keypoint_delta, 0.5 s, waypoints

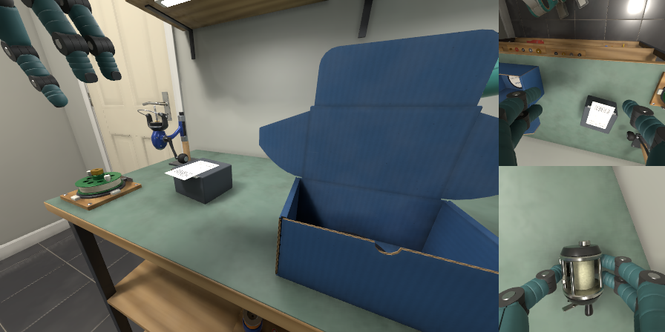R 413 199 489, -3 97 23, 71 -14 69, 40, tips 0 -29 146, 12 28 147, -12 28 147. L -201 -26 209, 28 95 11, -88 20 43, 99, tips 0 59 145, 12 -57 146, -12 -57 147. Base. Head 0 20. Camera 1011, 0 34 94, 100 0 0

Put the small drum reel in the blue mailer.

R500496500514498513486503487t500511497i500492498m500490498 L500500501496501499504499496t500501500i500500500m500500500 B500500500
